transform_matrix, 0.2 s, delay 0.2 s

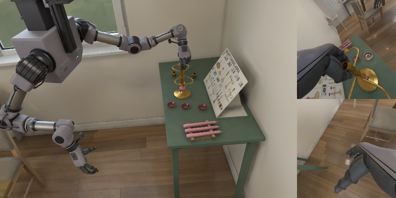R 241 -297 70, 36 55 -75, 26 -84 -48, 96, tips 15 -12 123, 26 105 124, 5 106 125, -16 106 122, -40 102 103. L 611 400 230, -1 0 -100, -29 96 0, 27, tips 15 -25 124, 22 -68 126, 5 -68 125, -12 -43 56, -28 -40 51. Base. Camera 785 -926 1033, -25 74 -62, 97 23 -10
right matrix: 0.897 0.259 0.359 0.241 0.022 -0.835 0.549 -0.297 0.442 -0.485 -0.755 0.070; gripper: 0.096; thumb: 0.015 -0.012 0.123; index: 0.026 0.105 0.124; middle: 0.005 0.106 0.125; ring: -0.016 0.106 0.122; little: -0.040 0.102 0.103
left matrix: -0.956 -0.294 -0.006 0.611 -0.294 0.956 0.002 0.400 0.005 0.004 -1.000 0.230; gripper: 0.027; thumb: 0.015 -0.025 0.124; index: 0.022 -0.068 0.126; middle: 0.005 -0.068 0.125; ring: -0.012 -0.043 0.056; little: -0.028 -0.040 0.051
base: 0.000 0.000 0.000

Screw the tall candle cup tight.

right matrix: 0.897 0.260 0.359 0.242 0.022 -0.835 0.549 -0.297 0.442 -0.484 -0.755 0.070
left matrix: -0.996 -0.088 -0.003 0.611 -0.088 0.996 0.009 0.400 0.002 0.009 -1.000 0.227; gripper: 0.013; thumb: 0.018 -0.062 0.109; index: 0.020 -0.048 0.119; middle: 0.005 -0.053 0.119
